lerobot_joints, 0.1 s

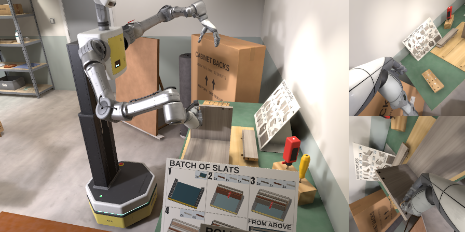R joints 32 47 8 73 98 -93 86, 677 -399 1008, 3 100 6, 43 4 -90, 0, tips 17 41 134, 18 61 135, 7 48 70, -11 46 62. L joints 92 77 -72 110 90 -73 47, 650 283 1186, -17 0 -98, -97 18 17, 104, tips 9 10 133, 25 -112 134, 7 -113 135, -11 -114 132. Torso joints 860. Base. Camera 803 -1433 1509, -20 87 -45, 98 21 -3
{"right_j1.pos": 31.8, "right_j2.pos": 46.6, "right_j3.pos": 7.9, "right_j4.pos": 73.3, "right_j5.pos": 98.4, "right_j6.pos": -93.5, "right_j7.pos": 85.8, "right_grip.pos": 0, "right_thumb_x.pos": 17.0, "right_thumb_y.pos": 41.2, "right_thumb_z.pos": 133.8, "right_index_x.pos": 17.7, "right_index_y.pos": 61.1, "right_index_z.pos": 134.8, "right_middle_x.pos": 7.1, "right_middle_y.pos": 47.6, "right_middle_z.pos": 69.8, "right_ring_x.pos": -11.0, "right_ring_y.pos": 45.9, "right_ring_z.pos": 62.0, "left_j1.pos": 91.9, "left_j2.pos": 76.9, "left_j3.pos": -72.2, "left_j4.pos": 110.3, "left_j5.pos": 90.1, "left_j6.pos": -73.3, "left_j7.pos": 46.5, "left_grip.pos": 100, "left_thumb_x.pos": 8.7, "left_thumb_y.pos": 10.3, "left_thumb_z.pos": 132.9, "left_index_x.pos": 24.7, "left_index_y.pos": -112.5, "left_index_z.pos": 134.5, "left_middle_x.pos": 6.8, "left_middle_y.pos": -112.6, "left_middle_z.pos": 134.9, "left_ring_x.pos": -11.4, "left_ring_y.pos": -113.7, "left_ring_z.pos": 131.8, "t1.pos": 859.7, "forward.pos": 0.0, "left.pos": 0.0, "turn_left.pos": 0.0}

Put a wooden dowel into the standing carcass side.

{"right_j1.pos": 31.7, "right_j2.pos": 46.5, "right_j3.pos": 7.9, "right_j4.pos": 73.7, "right_j5.pos": 98.4, "right_j6.pos": -93.3, "right_j7.pos": 86.1, "right_grip.pos": 0, "right_thumb_x.pos": 16.0, "right_thumb_y.pos": 47.2, "right_thumb_z.pos": 131.7, "right_index_x.pos": 18.5, "right_index_y.pos": 55.6, "right_index_z.pos": 133.0, "right_middle_x.pos": 7.0, "right_middle_y.pos": 47.7, "right_middle_z.pos": 69.8, "right_ring_x.pos": -11.0, "right_ring_y.pos": 45.4, "right_ring_z.pos": 62.6, "left_j1.pos": 91.9, "left_j2.pos": 76.9, "left_j3.pos": -72.2, "left_j4.pos": 110.3, "left_j5.pos": 90.1, "left_j6.pos": -73.3, "left_j7.pos": 46.5, "left_grip.pos": 100, "left_thumb_x.pos": 9.1, "left_thumb_y.pos": 10.4, "left_thumb_z.pos": 132.9, "left_index_x.pos": 24.7, "left_index_y.pos": -112.5, "left_index_z.pos": 134.5, "left_middle_x.pos": 6.7, "left_middle_y.pos": -112.7, "left_middle_z.pos": 134.9, "left_ring_x.pos": -11.4, "left_ring_y.pos": -113.7, "left_ring_z.pos": 131.8, "t1.pos": 859.7, "forward.pos": 0.0, "left.pos": 0.0, "turn_left.pos": 0.0}
